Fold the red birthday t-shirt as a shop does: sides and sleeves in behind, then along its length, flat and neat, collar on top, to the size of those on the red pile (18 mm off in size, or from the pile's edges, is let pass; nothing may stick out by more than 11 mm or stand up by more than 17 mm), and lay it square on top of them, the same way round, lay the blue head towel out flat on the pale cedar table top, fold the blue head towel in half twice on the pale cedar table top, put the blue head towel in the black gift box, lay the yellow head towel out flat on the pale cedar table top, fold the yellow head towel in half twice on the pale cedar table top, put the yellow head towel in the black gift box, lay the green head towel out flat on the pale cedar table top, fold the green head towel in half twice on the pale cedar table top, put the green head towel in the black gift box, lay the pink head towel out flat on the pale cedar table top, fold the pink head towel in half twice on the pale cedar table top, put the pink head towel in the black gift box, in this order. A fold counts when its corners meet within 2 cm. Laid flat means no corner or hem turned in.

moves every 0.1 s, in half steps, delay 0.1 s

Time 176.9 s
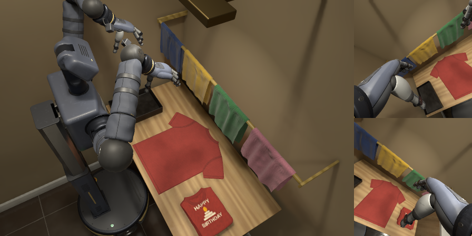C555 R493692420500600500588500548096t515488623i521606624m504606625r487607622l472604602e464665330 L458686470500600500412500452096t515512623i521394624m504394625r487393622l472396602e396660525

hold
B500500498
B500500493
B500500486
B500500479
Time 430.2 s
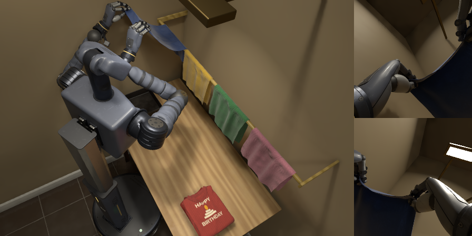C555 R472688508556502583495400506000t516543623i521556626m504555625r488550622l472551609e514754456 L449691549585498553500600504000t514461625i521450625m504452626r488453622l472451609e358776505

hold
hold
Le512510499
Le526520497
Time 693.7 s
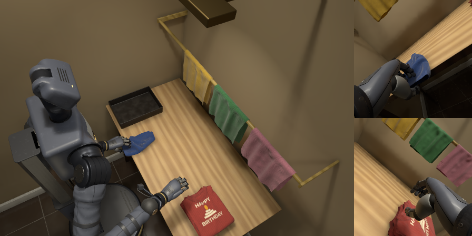C555 R514817368537587534564450558044t515517624i521576625m504576625r487576622l472579610e426777281 L436866449537591520420542457026t515470623i521431625m504426625r487432621l472431609e331790435

Lt501494499r500502500l500502500
Lt500501500m500503500r500503500l500503500
L498504499t500503501i500502500r500503500
Lt500504501i500501500l500502500
Lt500504501
Lt500504501m500502500r500501500
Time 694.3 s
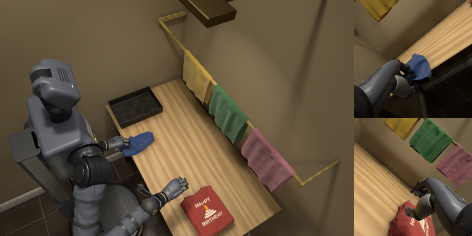C555 R514817368537587534564450558044t515517624i521576625m504576625r487576622l472579610e426777281 L436866449537591520420542457022t516469623i521434625m504429625r487436621l472434609e331790435

hold
Lt500502501i500501500
Li500500501m500501500
L498506499500500500500t500501500
L496506498501500498500t500502500i500499500r500498500l500498500
L496506498502500496500t500505500i500496500m501500500r500493500l500494500
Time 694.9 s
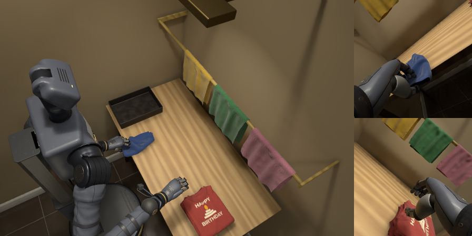C555 R514817368537587534564450558044t515517624i521576625m504576625r487576622l472579610e426777281 L436866449538590521421543457025t515472624i521433626m504429625r487436621l472434609e331790436

L495508497503502495500t500507500i500495499m500499500r500491500l500491500
L495510497503502493500i500495500
L495510497505500489500i500496500r500496500l500496500
L496508498506500487500t500501500m500503500r500499500
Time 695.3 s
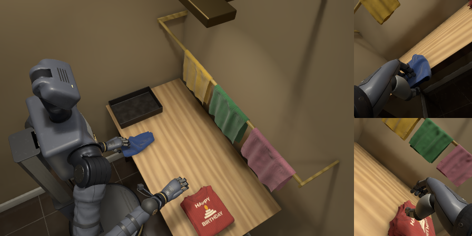C555 R514817368537587534564450558044t515517624i521576625m504576625r487576622l472579610e426777281 L435867448543587523423548459036t515478624i521428625m504425625r487428621l472426609e332790440

L498508499506500487500m500504500
L500506500507500485500m500502499r500502500l500502500
L500506500506500487500t500495499i500503499r500504500l500504500
L502506501504500491500t500501500i500501500r500502500l500502500
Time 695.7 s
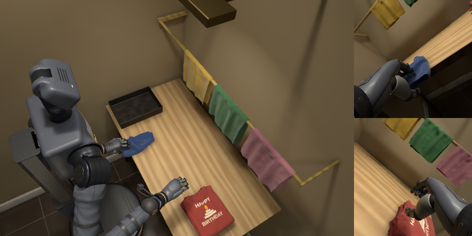C555 R514817368537587534564450558044t515517624i521576625m504576625r487576622l472579610e426777281 L435868448552581527428558462038t515479624i521427625m504425625r487428621l472426609e334792444

L502504501503500493500t500495500i500502500m500503500r500503500l500503500
L502502501503500495500t501491499i500505500m500504500
Lt501484496i500508498m500506499
Lt500504501i500500501m500502500r500497500l501497500
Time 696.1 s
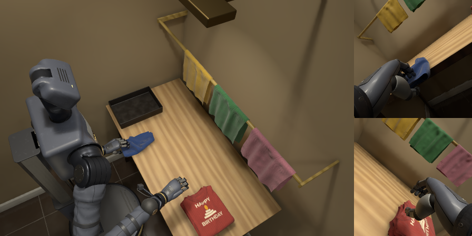C555 R514817368537587534564450558044t515517624i521576625m504576625r487576622l472579610e426777281 L436868448556578530431563464028t516471623i521430625m504427625r487431621l472430609e336793445

Li500498501
Li500497501m501501501
Ll500499500
Lm501503500
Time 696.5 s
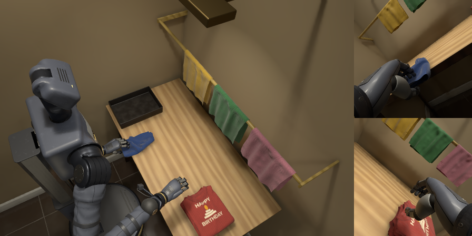C555 R514817368537587534564450558044t515517624i521576625m504576625r487576622l472579610e426777281 L436868448556578530432563464033t515477625i521429626m504427626r487428622l473427609e336793445

hold
Lt500496499i500503499m500502499r500506500l500506500
L502500501t500491498i500506499m500503499
L502498501t500499500i500501500m500501500
L502496501t500496500i500503500m500502500
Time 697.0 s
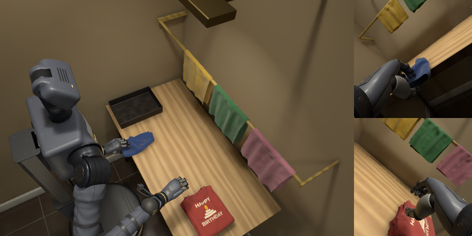C555 R514817368537587534564450558044t515517624i521576625m504576625r487576622l472579610e426777281 L436868449556578530431563463027t515472624i521431625m504428625r487433622l473432609e336793445

L504496502t501491498i500506499m500504499r500502500l500501500
L504496502t501484496i500509498m500506499l500501500
L504494502t501486496i500508498m500506499r500503500l500502500
L502494501i500506498m500505499l500503500
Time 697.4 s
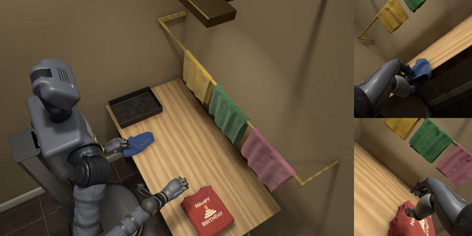C555 R514817368537587534564450558044t515517624i521576625m504576625r487576622l472579610e426777281 L436867449555578529431563463010t516460621i521437624m504433625r487436622l473433609e335792445

L502496501t500495499i499505499m500504499r500503500l500503500
L504496502502500501500t500496499i499505499r500503500l500503500
L504496502
L504496502t501496499i500505499m500503500r500502500l500502500
